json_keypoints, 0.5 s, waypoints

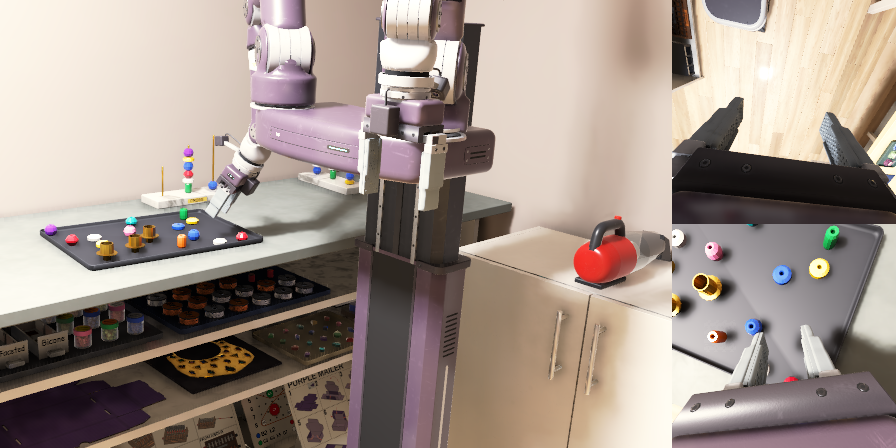R 43 -427 74, 23 -48 -85, -90 -43 0, 42. L 324 365 309, 0 0 -100, 0 100 0, 94. Base. Camera 1077 1025 534, -67 -69 -26, -72 69 5
{"right": {"points": [16.1, -369.8, 175.7, 71.4, -413.6, 73.8, 15.5, -440.2, 73.7]}, "left": {"points": [323.8, 364.8, 428.6, 323.7, 421.8, 308.6, 323.7, 307.8, 308.6]}, "base": [0.0, 0.0, 0.000]}

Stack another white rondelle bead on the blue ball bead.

{"right": {"points": [49.9, -317.2, 162.9, 109.3, -358.5, 62.3, 55.2, -388.6, 61.7]}, "left": {"points": [323.9, 364.0, 428.9, 323.7, 420.9, 308.8, 323.7, 306.9, 309.0]}}
